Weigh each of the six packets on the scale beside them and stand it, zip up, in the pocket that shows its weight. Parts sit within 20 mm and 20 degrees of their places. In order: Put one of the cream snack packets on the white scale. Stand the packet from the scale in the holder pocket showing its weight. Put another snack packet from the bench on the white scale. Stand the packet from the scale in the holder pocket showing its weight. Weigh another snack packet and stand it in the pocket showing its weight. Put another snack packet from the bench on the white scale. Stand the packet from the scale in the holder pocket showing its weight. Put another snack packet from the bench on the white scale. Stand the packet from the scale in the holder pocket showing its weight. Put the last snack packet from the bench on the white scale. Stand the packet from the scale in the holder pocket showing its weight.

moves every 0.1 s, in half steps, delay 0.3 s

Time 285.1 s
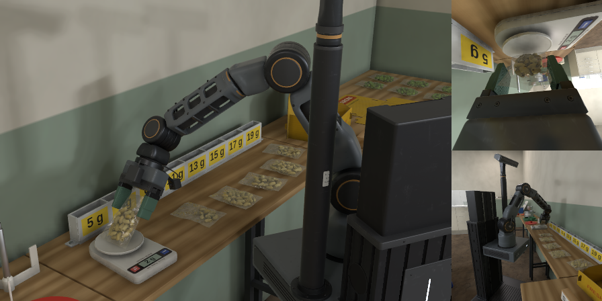C523 R446665551468583454582500443068e535583564

R493484490531498479500
R493482490531494479500
R494478492531492479500
R497476495530488480500
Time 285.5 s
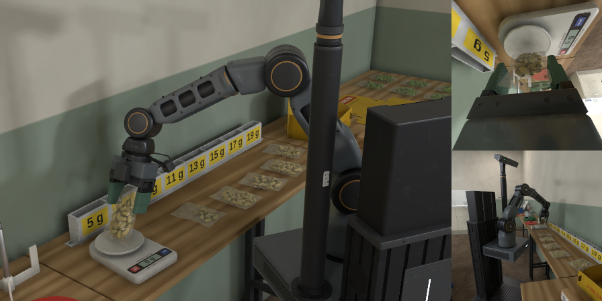C523 R444661549483595475583500444068e532584560

R499474498529484482500
R501472502529478485500
R503470508527476486500
R509474520525474487500
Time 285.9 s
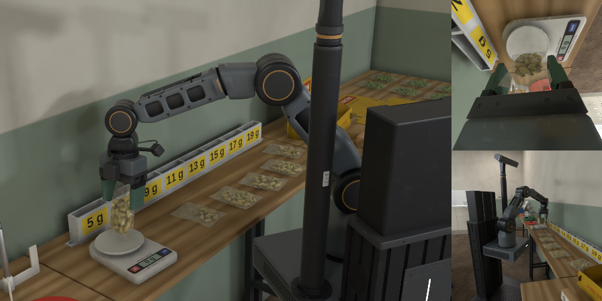C523 R443656548498600497587500451068e527588556

R515476533523472491500
R528480551520468494500
R536484567515466494500
R543490584511464498500
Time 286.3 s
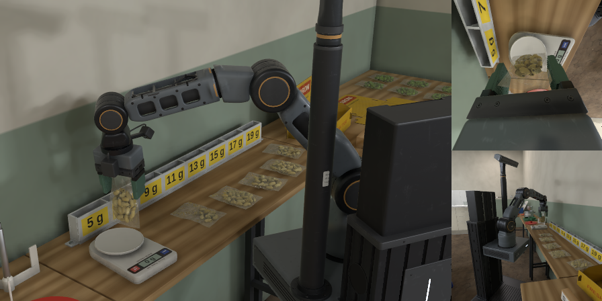C523 R445651550505599514594500466068e525590554

R550496594506464498500
R553498599504464499500
R551498599504464499500
R551496596504464499500
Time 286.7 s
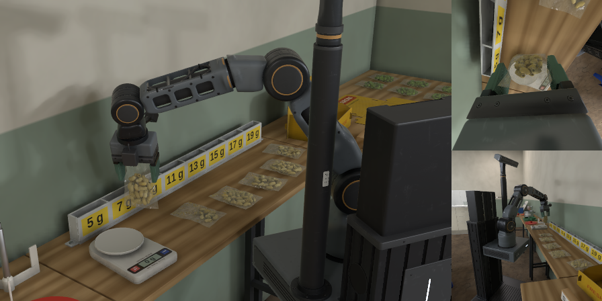C523 R454648568502597526600500494068e536582558

R551496596504464502500
R552498598504464502500
R551498596506466501500
R550498597506464501500
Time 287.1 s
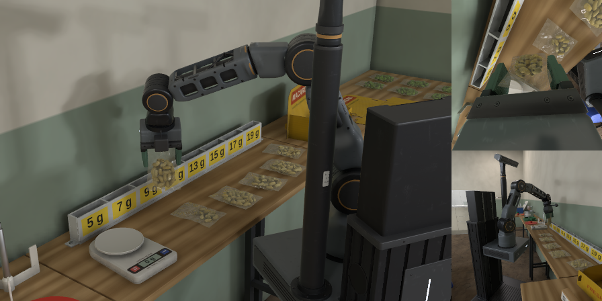C523 R463647586495596528598500517068e545578562

R550498597504464502500
R552498598504464502500
R551498596504464502500
R546496595504464502500
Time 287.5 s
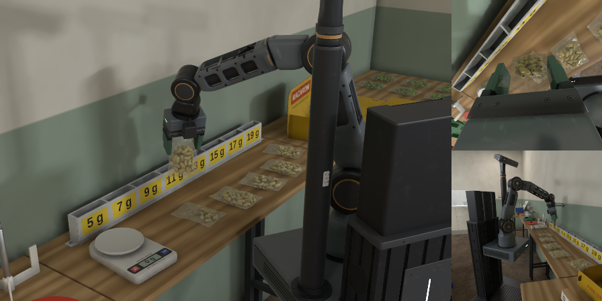C523 R475647610485595528589501545068e557574566

R536498594504464502500
R514498587504464502500
R490500574503464501500
R474500557503470501500
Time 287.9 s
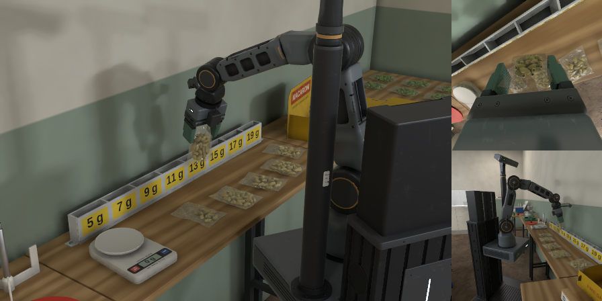C523 R485647630476594525574501567068e561574569

R470500538502478499500
R481498518
R492500506
R498500501501500502500
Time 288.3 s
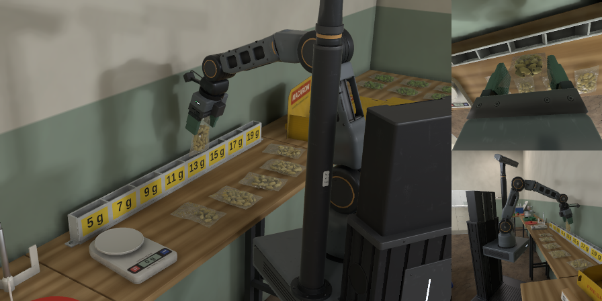C523 R481647643471594521558500581068e555577577

R500500500
hold
hold
hold
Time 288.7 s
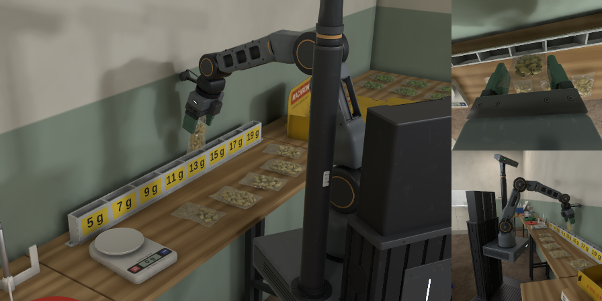C523 R480647643471593521557500582068e554577578

hold
hold
hold
hold
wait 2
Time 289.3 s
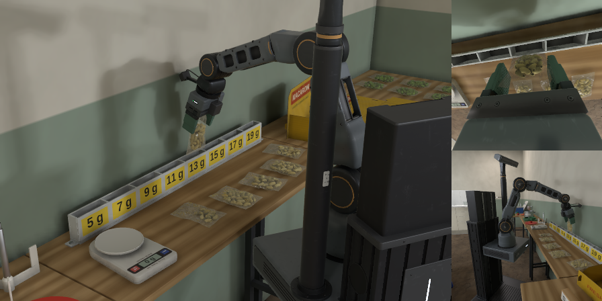C523 R480647643471593521557500582068e554577578

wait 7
R498502501
R489516505502500503500
R482536510505500507500
R487564509
R496578505
R500570500
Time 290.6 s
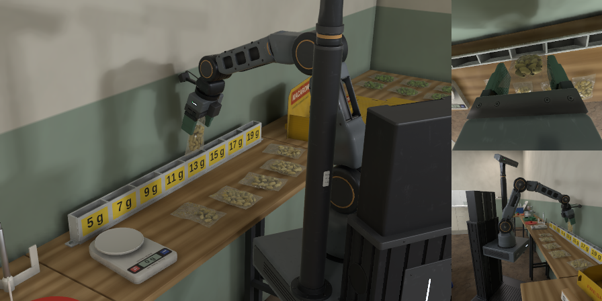C523 R479649644469593522557500582068e554577579

R502550499501500502518
R502524499
hold
hold
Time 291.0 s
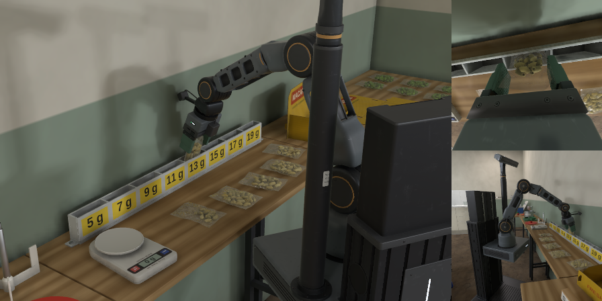C523 R477664645468592523557500582068e549580583

R500500500
hold
hold
hold
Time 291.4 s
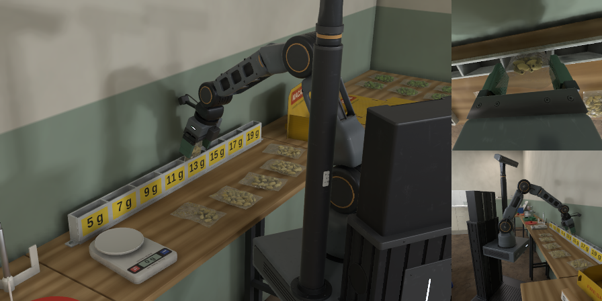C523 R477665645467592523557500582085e549580583

hold
hold
hold
hold
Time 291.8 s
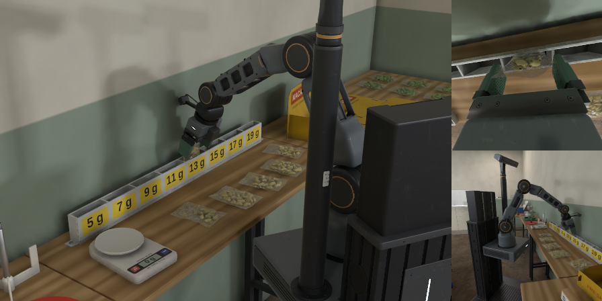C523 R477665645467592523557500582086e549580583

hold
hold
hold
hold
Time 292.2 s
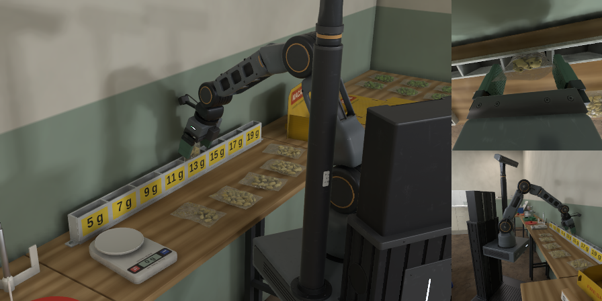C523 R477665645467592523557500582086e549580583

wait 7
R503498498499500498500
R520492486497500495500
R541486472493500490500
R568484461490498485500
R586490456488496482508
R600508463486494480500
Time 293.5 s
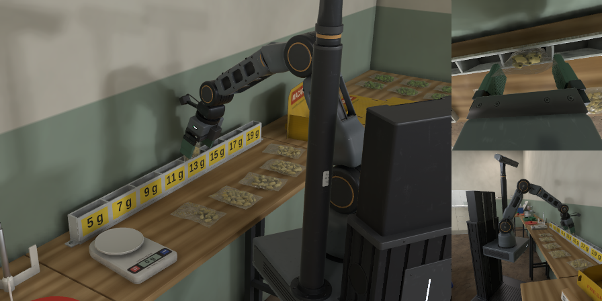C523 R482664642471593521557500582086e552579581

R607528475486490480500
R609542486486488480500
R609548489488486479500
R604548492489486481500
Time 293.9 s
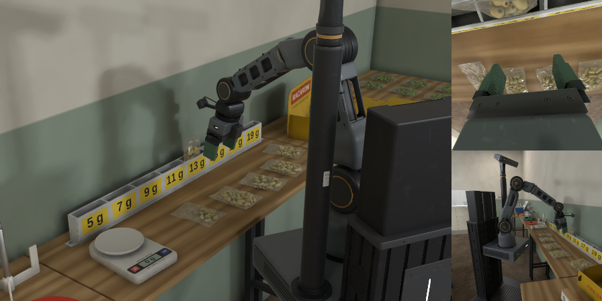C523 R501665635482598511553500585086e560575575

R596546492490486482500
R580538493493490486500
R560528495495492489500
R532516497
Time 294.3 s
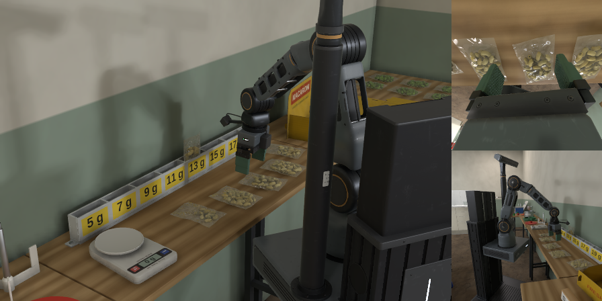C523 R523675633495600502545500590094e564574576

hold
hold
hold
hold
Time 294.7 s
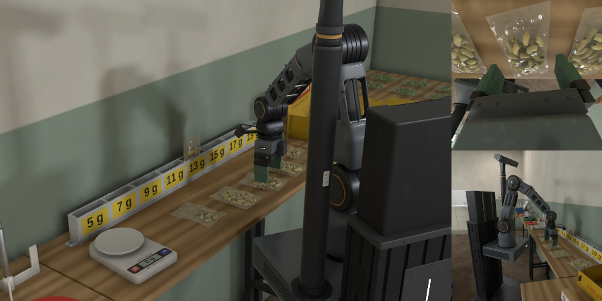C523 R531679632499600500541500591094e564575577

R490514507499500498500
R482528512
R484536511
R492536503
R498528501
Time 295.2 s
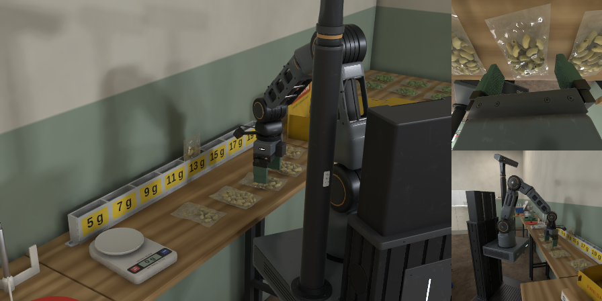C523 R529681634500600499541500591094e562576580

R500518500500500500476
hold
hold
hold
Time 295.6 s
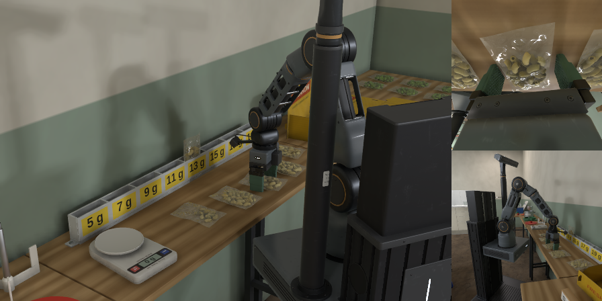C523 R528687634500600499541500591094e559578584

hold
hold
R500496500
R500476500
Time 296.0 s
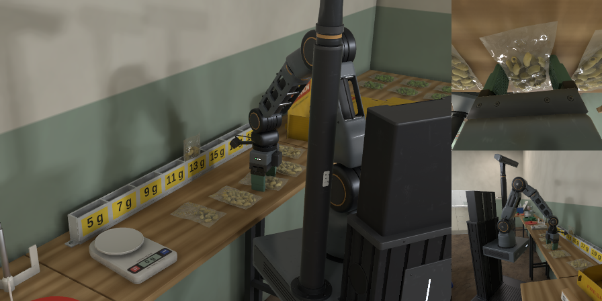C523 R528688634500600500541500591070e559578584

R496452498500502500500
R480432482500512500500
R463426464500522500500
R444442444500534500500
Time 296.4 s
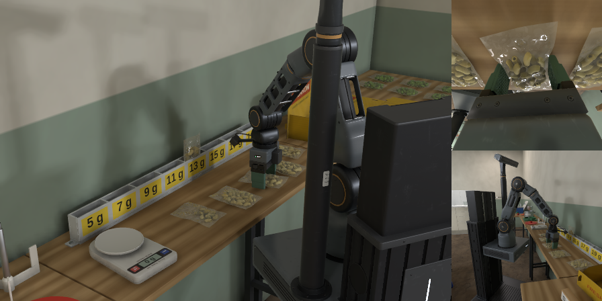C523 R528684634500600499541500591070e560577583

R430466429500542500500
R421486421500546500500
R420494419500548500500
R420498419500548500500
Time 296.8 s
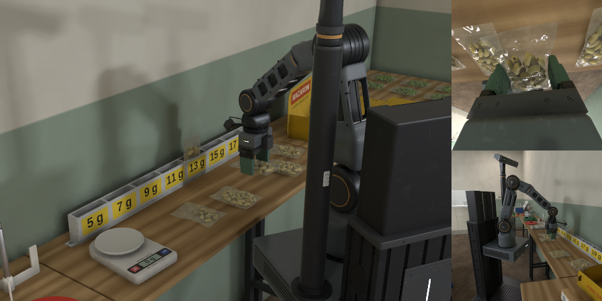C523 R517671623500600500561500579070e564574571

R419500420500548500500
R419502420498548501500
R420502419498548501500
R420502419500548500500
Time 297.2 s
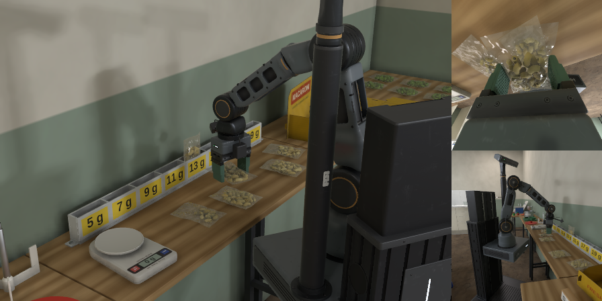C523 R500670606501600500585499553070e560574568

R419502417500550500500
R419504420498548501500
R419504420499548503500
R419504420501548502500
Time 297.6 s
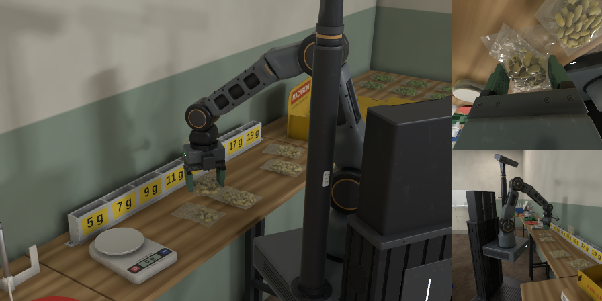C523 R486670591501600500597499525070e554575567

R420502419500548500500
R419502420498548501500
R419504420498548501500
R421504421500546500500
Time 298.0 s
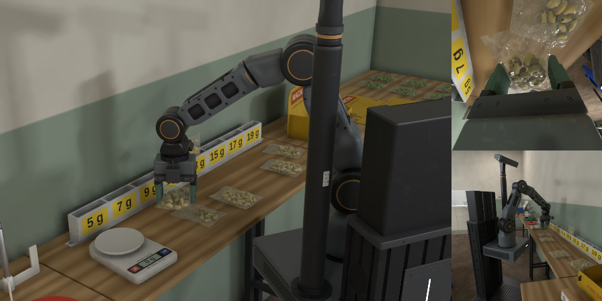C523 R467670572501600500599499486070e540580563

R427504426500544500500
R439502440499536503500
R456502457499526503500
R477502477500514500500
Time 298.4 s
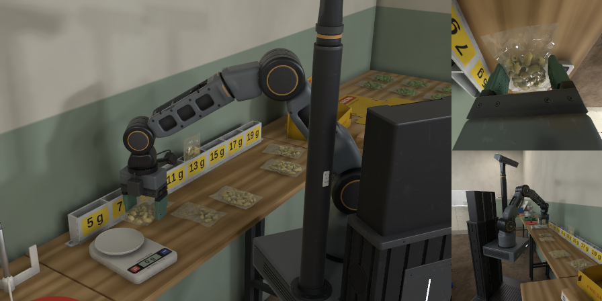C523 R451670555501600500589499454070e528587558

hold
hold
hold
hold
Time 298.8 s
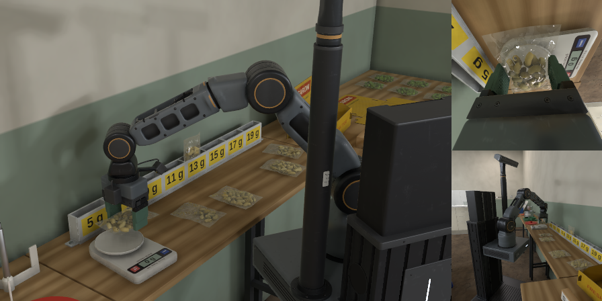C523 R445670549501600500582499443070e523591555

hold
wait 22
R500514500
R500528500
R500532500
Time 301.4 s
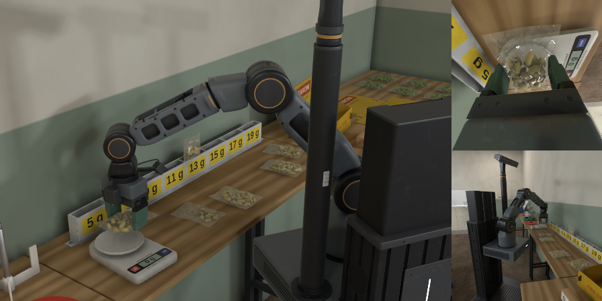C523 R445670549501600500582499443070e523591555

R500528500
R500520500499500503500
R500512500498500501524
R500504500500500500500
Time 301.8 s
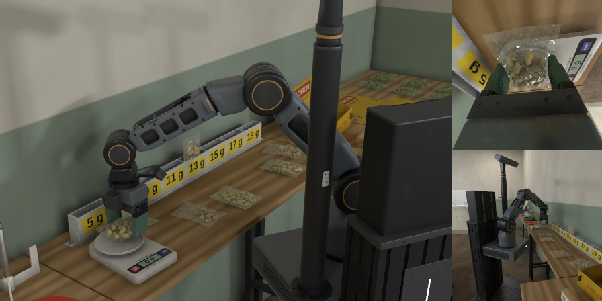C523 R445675549501600500582499443070e522592555

hold
hold
hold
hold
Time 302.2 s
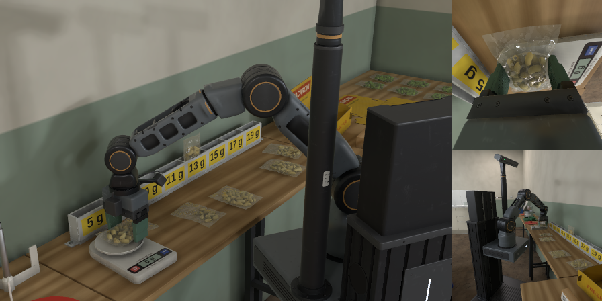C523 R444678549500600500582500443070e521593555

hold
hold
R501500502498500501500
R501500502490500507500
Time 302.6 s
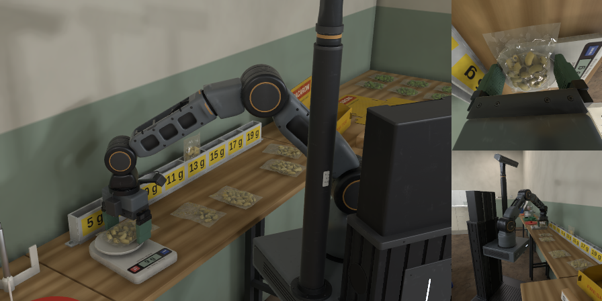C523 R444678549500600500582500443094e521593555

R501498502480500514500
R502496503472502519500
R502498503469502521500
R502498503468500524500
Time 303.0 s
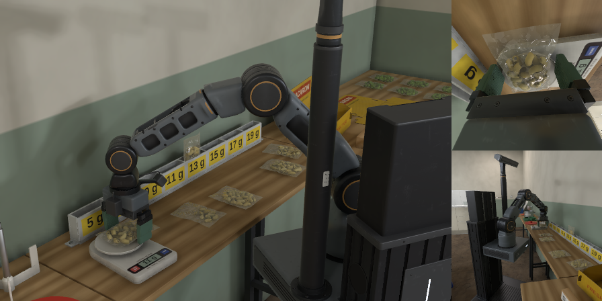C523 R445678549498600497582500443094e522592556

R501498502468500524500
R502496503467500523500
R502496503467500523500
R502498503467500523500
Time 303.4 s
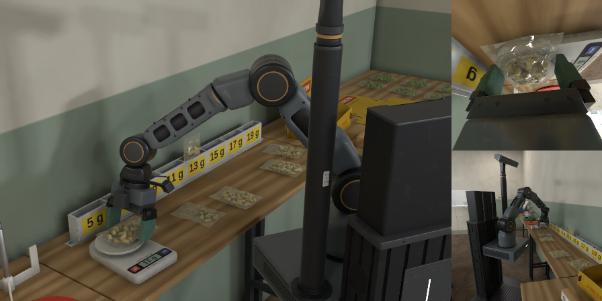C523 R445678550481594473582500443094e528588561

R502498503467500523500
R502498503467500523500
R502496503467500523500
R502496503467500523500
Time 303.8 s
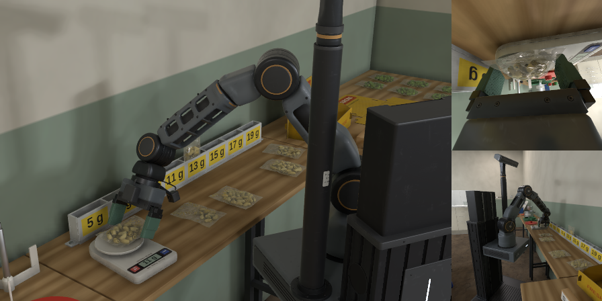C523 R445677550467581452582500443094e529587566

R502498503468500524500
R503498505468500524500
R503498505469500521500
R503498505472500519500
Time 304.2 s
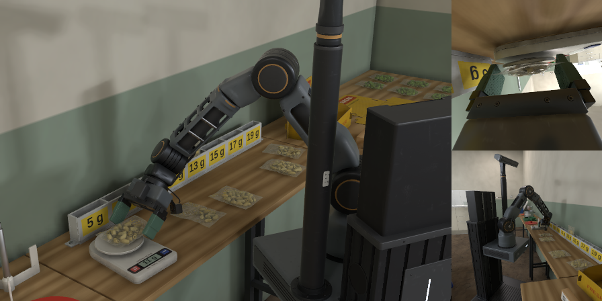C523 R446676551455561435582499443094e528588571

R502498503477500516500
R501498504487500509500
R501500502495500503500
hold
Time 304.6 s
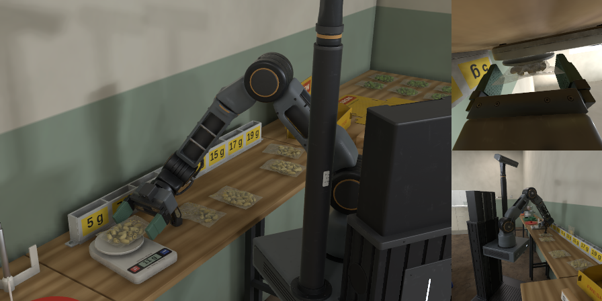C523 R447676552447538424582500443094e524592575

hold
hold
hold
hold
